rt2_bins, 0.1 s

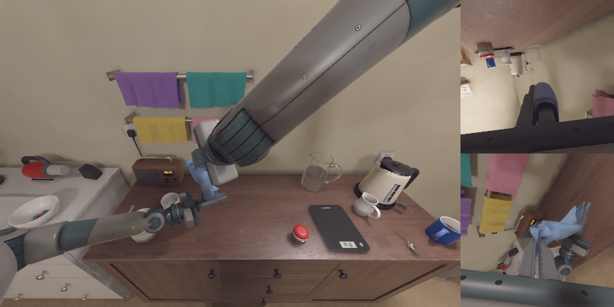R 495 96 522, 60 43 -67, -58 -33 -74, 7. L 559 31 287, 44 -90 -9, 90 43 4, 5. Base. Head 0 35. Camera 143 2 802, 82 0 -58, 0 -100 0

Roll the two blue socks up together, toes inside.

0 128 127 128 128 128 128 243 128 128 128 127 130 128 246 128 128 128 128 128
